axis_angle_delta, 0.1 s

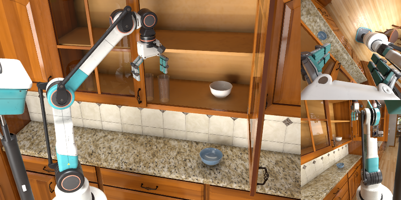R -33 -421 757, 0 0 -100, 0 100 0, 120. Camera -1279 188 1390, 79 -38 -48, -46 -88 -6

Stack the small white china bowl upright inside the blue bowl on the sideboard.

position: 0.0 -0.1 0.0; gripper: 10.0
